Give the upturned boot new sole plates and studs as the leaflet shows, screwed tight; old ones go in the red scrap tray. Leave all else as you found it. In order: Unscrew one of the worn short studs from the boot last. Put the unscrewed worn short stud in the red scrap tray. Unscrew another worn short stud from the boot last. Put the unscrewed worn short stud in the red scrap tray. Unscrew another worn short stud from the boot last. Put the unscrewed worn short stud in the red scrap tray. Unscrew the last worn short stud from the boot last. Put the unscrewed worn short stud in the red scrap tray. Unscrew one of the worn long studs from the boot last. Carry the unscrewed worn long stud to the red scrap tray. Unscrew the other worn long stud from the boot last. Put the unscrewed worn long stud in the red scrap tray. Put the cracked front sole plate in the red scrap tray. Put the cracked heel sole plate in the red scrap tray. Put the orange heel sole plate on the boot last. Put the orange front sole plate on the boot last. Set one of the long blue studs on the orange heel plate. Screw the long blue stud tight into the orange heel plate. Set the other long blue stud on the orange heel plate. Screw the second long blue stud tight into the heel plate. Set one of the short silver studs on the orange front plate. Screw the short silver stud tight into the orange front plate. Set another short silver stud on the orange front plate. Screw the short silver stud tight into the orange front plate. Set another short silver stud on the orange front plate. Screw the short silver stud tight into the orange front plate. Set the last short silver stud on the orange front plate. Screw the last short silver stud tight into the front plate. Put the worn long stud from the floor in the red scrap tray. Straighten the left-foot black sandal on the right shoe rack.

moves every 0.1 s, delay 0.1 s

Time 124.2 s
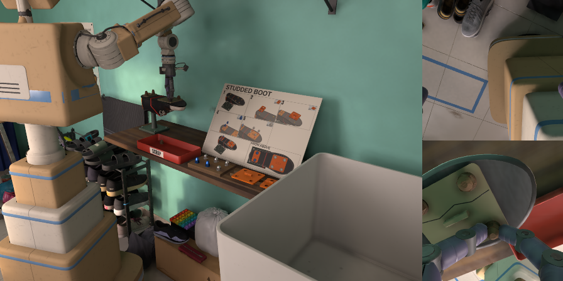C520 R458583605499600499544500410008t500488645i500512646e473493556 L318636607500600500596500473126t500575646i500426647e273595563

R499498499500440500500e499502502
R499498499500441499500
R499498499500455500500
R499498499500477500500
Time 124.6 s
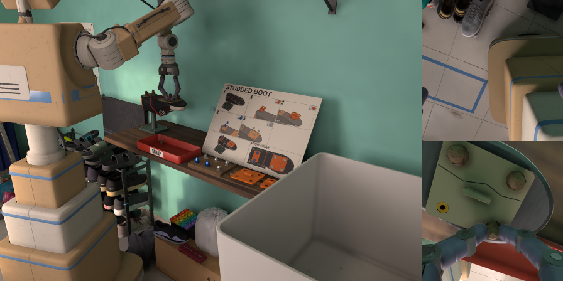C520 R458583605500600499597500476008t500488646i500512646e473493556 L318636607500600500596500473126t500575646i500426647e272596563

hold
hold
Rt500514494i500479490
Rt500505498i500492497
R499498499500504500500t500499500i500501500
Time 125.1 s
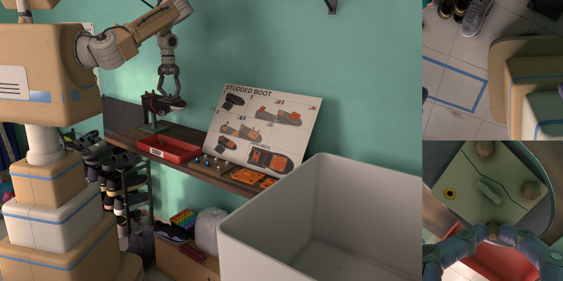C520 R458583605500600499600500496008t500488646i500512646e472492556 L318636607500600500596500473126t500575646i500426647e272596563

R499498499500511500500t500497500i500503500
R499498499500529500500t500496500i500504500
R500498499501547500500
R500499499500556500500
